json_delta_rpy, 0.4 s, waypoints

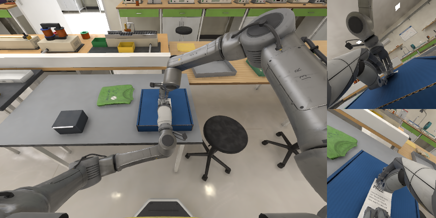R 697 10 75, -7 15 -99, 100 2 -7, 0, tips 18 47 133, 25 58 135, 6 52 134, -12 54 131. L 611 -10 88, 82 7 -57, -56 -7 -82, 20, tips 15 -30 134, 25 -67 136, 7 -67 135, -12 -67 131. Base. Head 0 49. Camera 134 0 624, 66 0 -75, 0 -100 0

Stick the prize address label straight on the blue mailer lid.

{"right": {"position": {"x": -0.9, "y": -0.1, "z": -4.0}, "rotation": {"roll": 0.1, "pitch": 0.1, "yaw": -0.1}, "thumb": {"thumb_x": 0.1, "thumb_y": 1.9, "thumb_z": -0.6}, "index": {"index_x": -1.1, "index_y": -2.6, "index_z": -0.2}, "middle": {"middle_x": 0.1, "middle_y": 1.8, "middle_z": 1.4}, "ring": {"ring_x": 0.0, "ring_y": 0.9, "ring_z": 0.5}}, "left": {"position": {"x": -15.8, "y": 0.0, "z": 2.3}, "rotation": {"roll": 0.0, "pitch": 0.5, "yaw": -0.5}, "grip": 0.21, "thumb": {"thumb_x": 0.0, "thumb_y": 1.1, "thumb_z": 0.1}, "index": {"index_x": 0.0, "index_y": -3.0, "index_z": 0.0}, "middle": {"middle_x": -1.0, "middle_y": -3.0, "middle_z": 0.0}, "ring": {"ring_x": 0.0, "ring_y": -3.0, "ring_z": 0.0}}}
